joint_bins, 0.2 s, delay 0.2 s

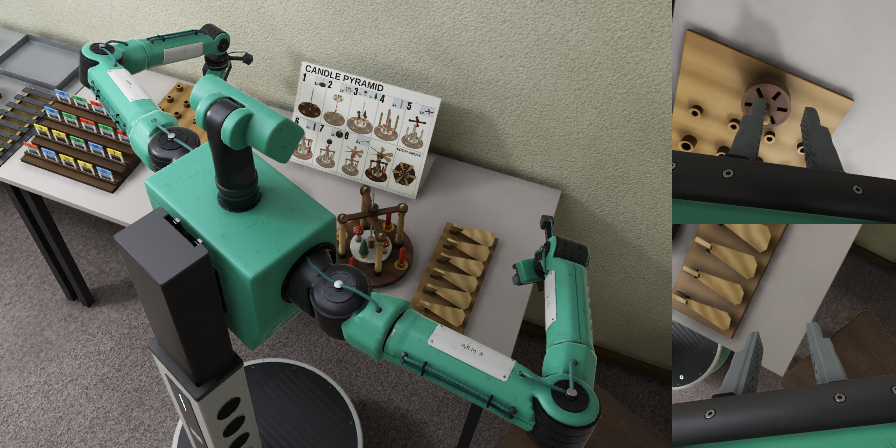R joints 100 79 -109 113 -80 59 -29, 526 -380 215, 21 35 -91, 85 -52 0, 40. L joints 90 85 -108 82 92 -73 -56, 478 688 130, -1 1 -100, -80 -59 1, 32. Torso joints 677. Base. Camera -389 -718 1473, 44 46 -77, 72 -70 -1

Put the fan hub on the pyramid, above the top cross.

128 128 128 128 128 128 128 92 123 126 126 123 131 134 125 75 128 128 128 128
